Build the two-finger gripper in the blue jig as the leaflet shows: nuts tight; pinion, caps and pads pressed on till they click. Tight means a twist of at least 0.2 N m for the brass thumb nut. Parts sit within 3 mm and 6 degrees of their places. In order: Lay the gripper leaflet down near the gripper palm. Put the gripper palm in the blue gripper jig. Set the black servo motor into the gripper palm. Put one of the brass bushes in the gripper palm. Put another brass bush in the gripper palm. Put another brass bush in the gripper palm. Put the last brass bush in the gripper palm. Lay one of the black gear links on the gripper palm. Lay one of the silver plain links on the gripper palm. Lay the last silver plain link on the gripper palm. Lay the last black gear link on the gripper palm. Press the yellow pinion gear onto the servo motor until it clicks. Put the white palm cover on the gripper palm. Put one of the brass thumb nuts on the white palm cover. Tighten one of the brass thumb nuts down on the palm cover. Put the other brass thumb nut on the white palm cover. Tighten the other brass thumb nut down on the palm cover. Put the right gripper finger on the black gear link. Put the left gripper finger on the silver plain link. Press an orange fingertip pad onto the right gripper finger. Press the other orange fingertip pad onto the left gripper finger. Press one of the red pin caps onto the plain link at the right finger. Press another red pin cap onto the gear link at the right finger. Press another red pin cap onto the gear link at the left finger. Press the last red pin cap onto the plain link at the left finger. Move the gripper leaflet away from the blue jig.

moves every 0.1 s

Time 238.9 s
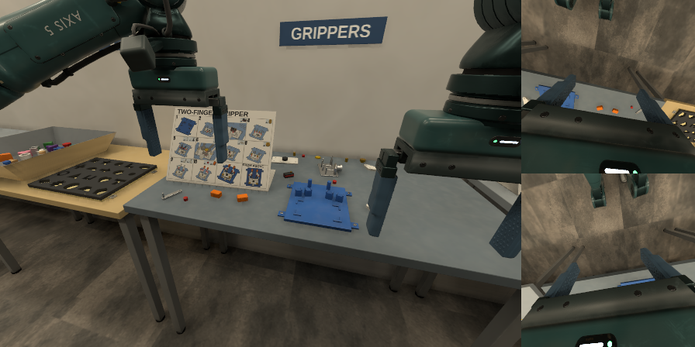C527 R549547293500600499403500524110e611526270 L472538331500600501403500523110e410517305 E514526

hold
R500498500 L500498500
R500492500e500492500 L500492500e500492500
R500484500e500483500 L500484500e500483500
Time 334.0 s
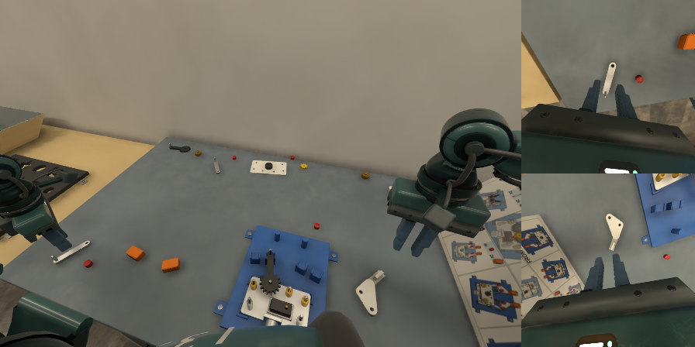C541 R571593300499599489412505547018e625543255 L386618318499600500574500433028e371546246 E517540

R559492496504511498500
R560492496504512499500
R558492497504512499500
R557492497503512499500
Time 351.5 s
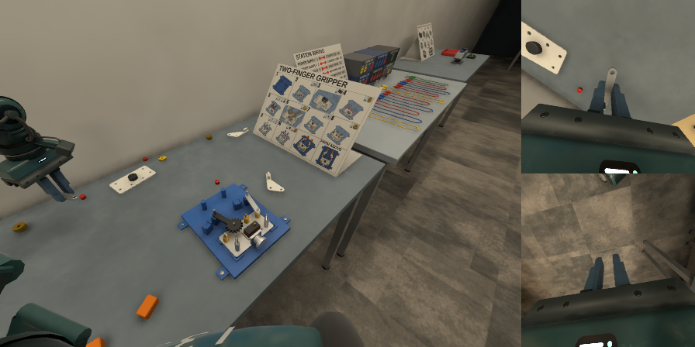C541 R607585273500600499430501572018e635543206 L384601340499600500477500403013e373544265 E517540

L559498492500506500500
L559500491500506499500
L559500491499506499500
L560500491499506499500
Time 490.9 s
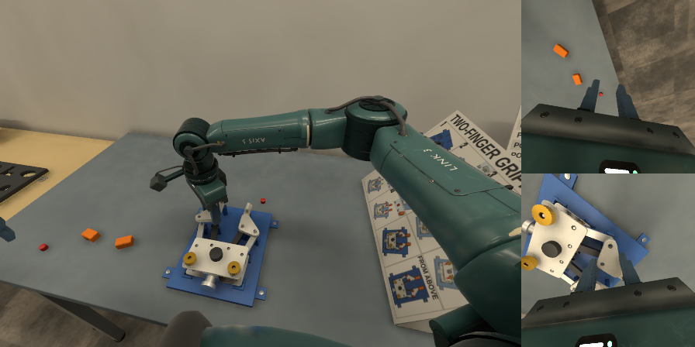C541 R473610332500600499440501580038e546546327 L389587298500600500430500428031e369541226 E483540

R500505500500500500500
R500505500
R500505500
R500505500
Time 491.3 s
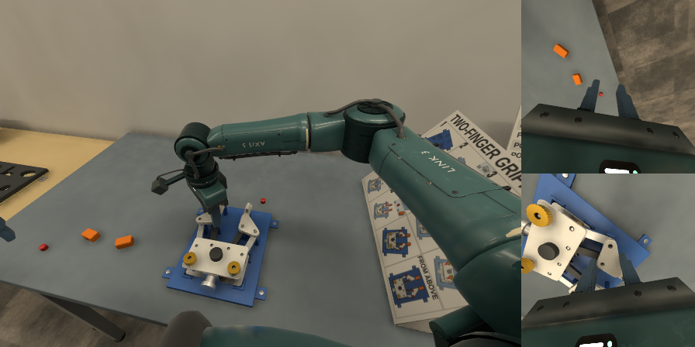C541 R473612332500600499440501580038e546548326 L389587298500600500430500428031e369541226 E483540

R500505500
R500505500
R500505500
R500505500
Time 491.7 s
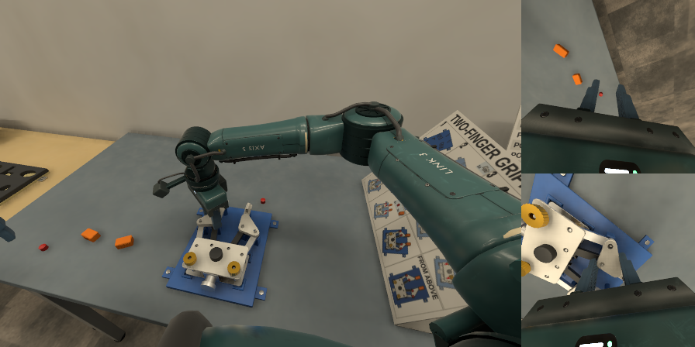C541 R473615332500600499440501580038e546549326 L389587298500600500430500428031e369541226 E483540

R500504500
hold
R500502500
hold
hold
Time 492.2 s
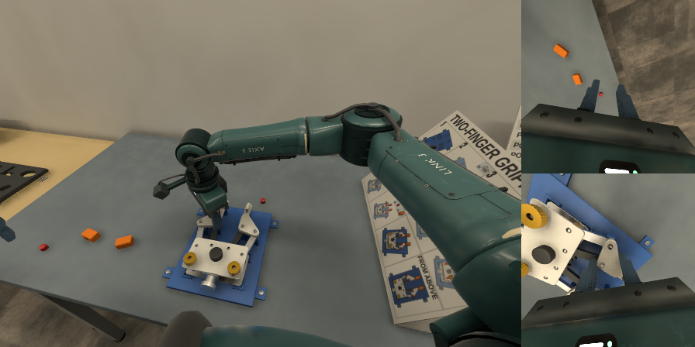C541 R473615332501600500440501580038e546549327 L389587298500600500430500428031e369541227 E483540

R501501500 L501505510500496500500
R500500501500501500514 L502511522500492500505
R500500501500501500506 L504519537500486500500
R500498501 L506525548500481500500
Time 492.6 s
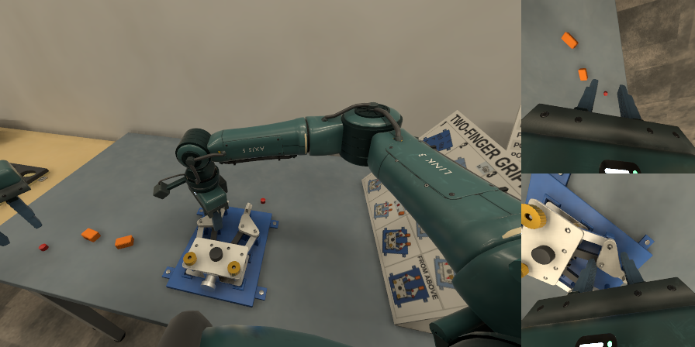C541 R473615333501600500440500580044e546549326 L390591307500600500439500421036e370542235 E483540

R501490500 L506531552500480500500
R503479501 L506537549500481500500
R512468502 L504545535501486501500
R523464504 L502549519501493501500
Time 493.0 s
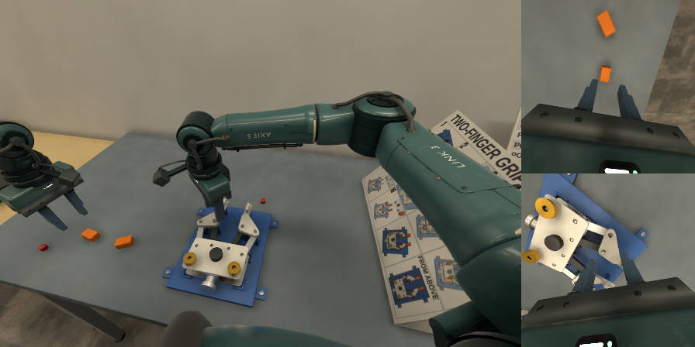C541 R476605333500600500440500580044e549545327 L392610327499600499462499407036e378547253 E483540

R538471507 L500541507501497500500
R550482510 L500529502
R558489511 L500515501
R559490511 L500505500
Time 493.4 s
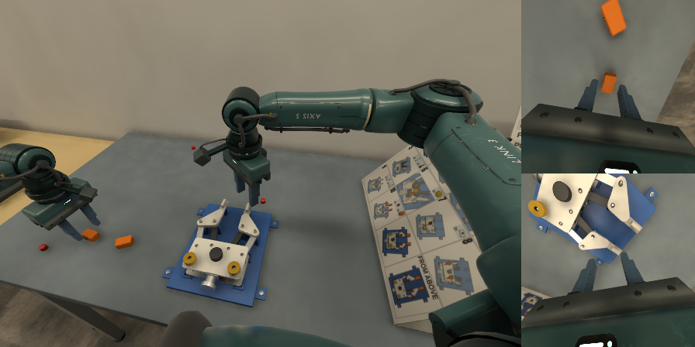C541 R498597337500600500440500580044e568541326 L392620328500600500464500407036e379553255 E483540

R559490511
R559489511e550495482
R559489511e549494478
R559489511
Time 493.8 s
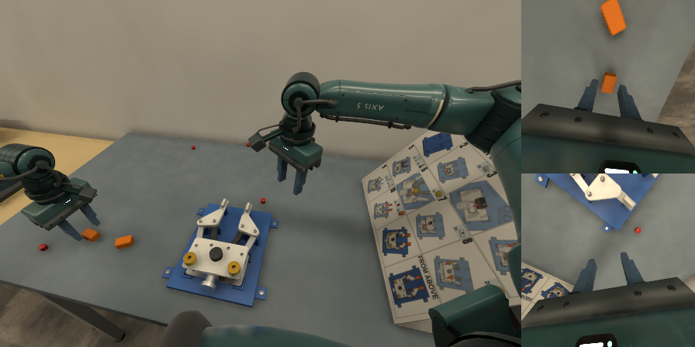C541 R523592342500600500440500580044e591539318 L392620328500600500464500407036e379553255 E483540

R560489511
R558490511
R557490511499500499500
R553490510
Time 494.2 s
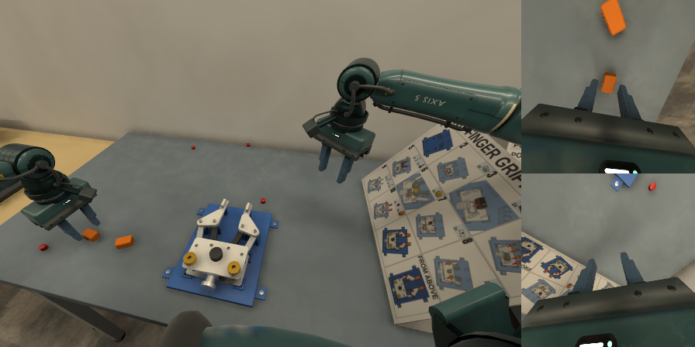C541 R547588346500600499440501580044e608539306 L392620328500600500464500407036e379553255 E483540

R540493507
R526496505
R512498503
R504499501
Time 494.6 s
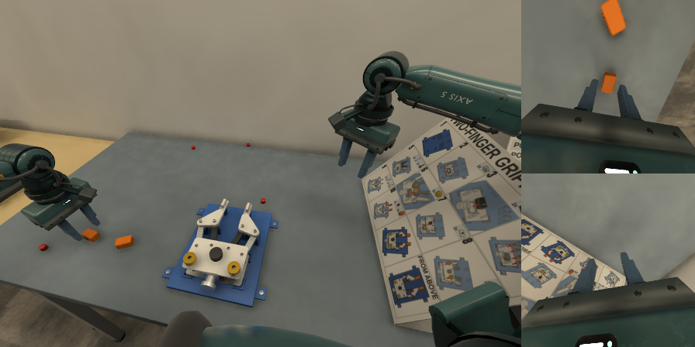C541 R557586348500600499440501580044e613540301 L392620328500600500464500407036e379553255 E483540

hold
hold
L500505500
L499510499500499501500
L499513499
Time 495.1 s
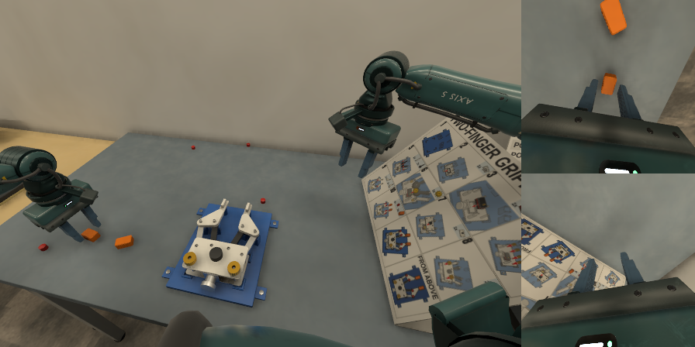C541 R557586348500600499440501580044e613540301 L392622328499600500464500407036e379554255 E483540

L500512499
L500508500
L500503500500500500474
hold
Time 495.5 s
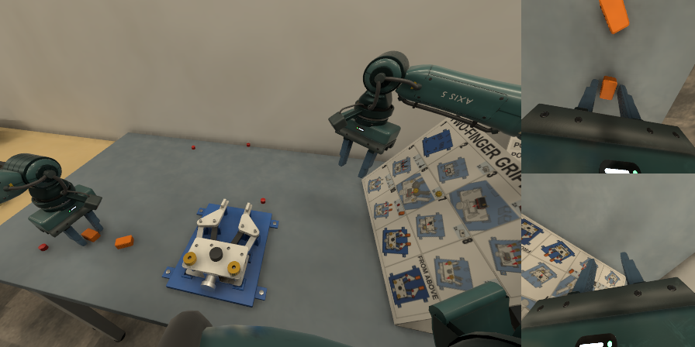C541 R557586348500600499440501580044e613540301 L392626328499600500465500406036e380555255 E483540

hold
L500500500
hold
hold
L500499500
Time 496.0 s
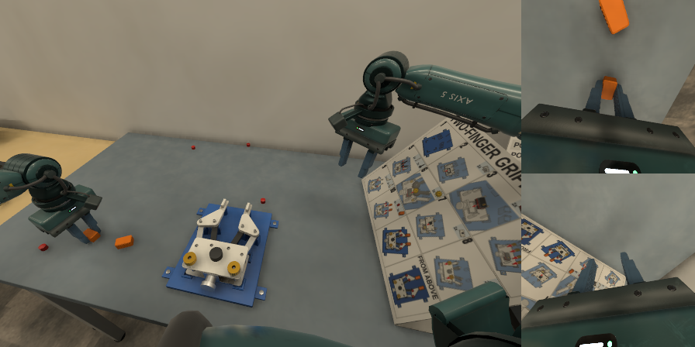C541 R557586348500600499440501580044e613540301 L392626328499600500465500406021e379555255 E483540

L500491500e499493500
L500479500e498488500
L500464500
L502454500
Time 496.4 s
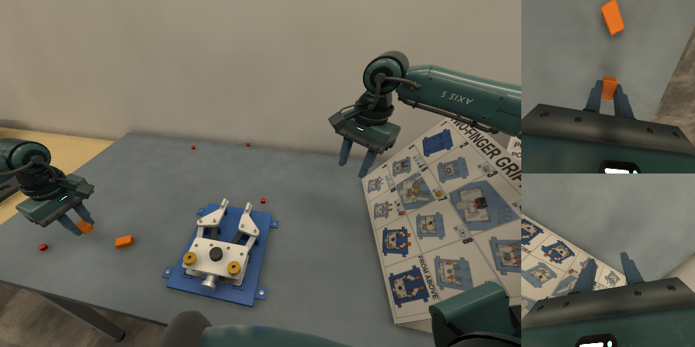C541 R557586348500600499440501580044e613540301 L392614328499600501465500406021e379551255 E483540

L510456501500495500500
L522465503499489500500
L538478506499482500500
L550490507500476500500
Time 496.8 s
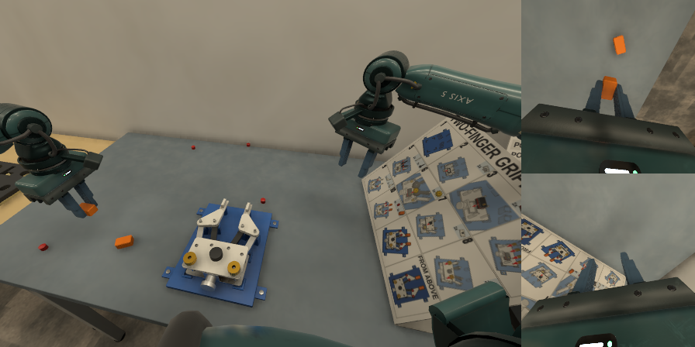C541 R557586348500600499440501580044e613540301 L404602330499600500484500401021e380545258 E483540

L556497508500473500500
L558499508500472499500
L556501508500472499500
L557501507500472500500e524498525
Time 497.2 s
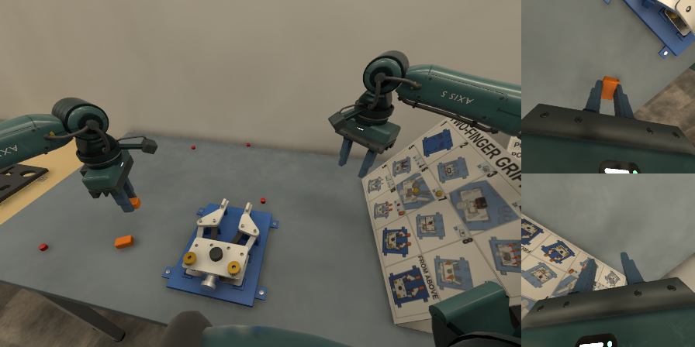C541 R557586348500600499440501580044e613540301 L425601333500600500520500402021e388545268 E483540

L557500507500472500500e527497527
L557499508500472500500e530499526
L557500508501471500500e533501526
L557501508501472500500e536500524
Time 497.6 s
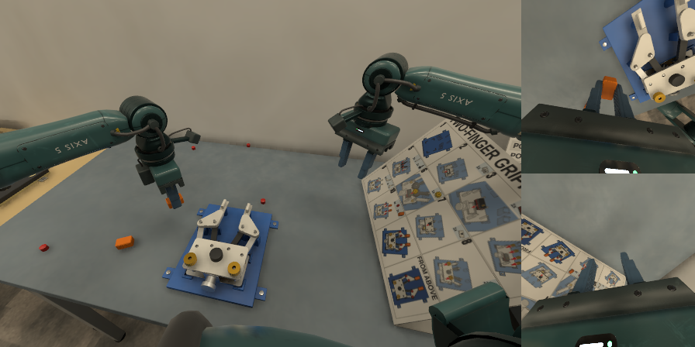C541 R557587348500600499440501580044e613540301 L453602336500600500562500422021e401545280 E483540

L555500508500472500500
L556499508500472500500
L556499508501472500500
L556501507501472500500
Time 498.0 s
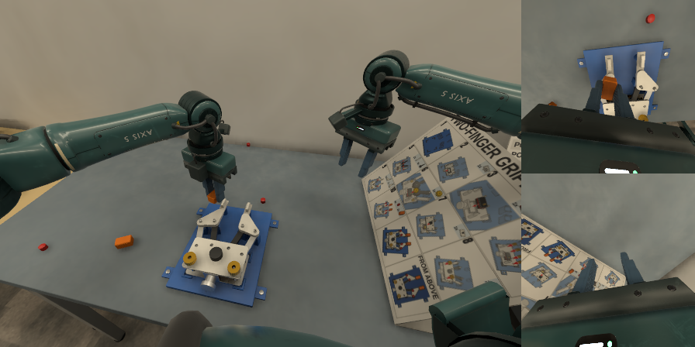C541 R557586348500600499440501580044e613540301 L477601340500600500588500453021e419544289 E483540

L552508507501474500500
L546514506500478499500
L529518504500486499500
L512517502501493500500
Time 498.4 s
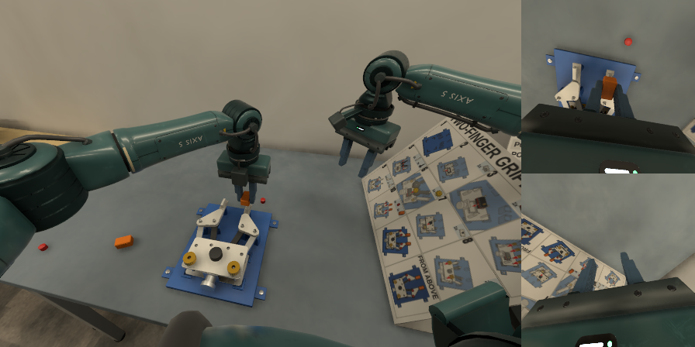C541 R557586348500600499440501580044e613540301 L493607342500600500598500479021e436547293 E483540

L503511501
L501504500
hold
L500500500
hold
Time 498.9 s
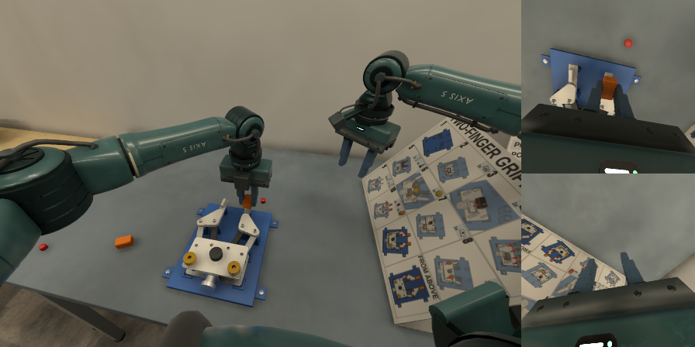C541 R557586348500600499440501580044e613540301 L494609342500600500598500480021e437548293 E483540

L499501500
L498502500
L498504500
L500505501
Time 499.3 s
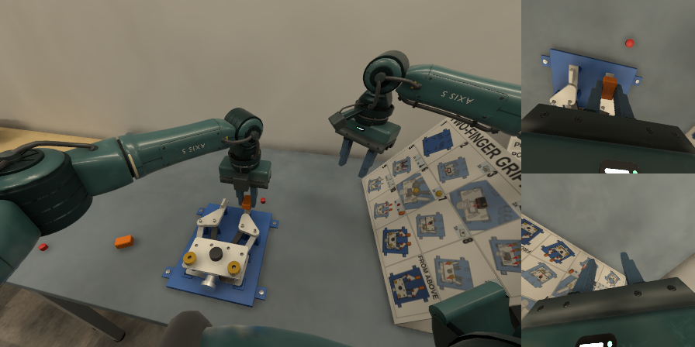C541 R557586348500600499440501580044e613540301 L493610342500600500598500480021e436549293 E483540

L500504501
L500503501
hold
L499502500
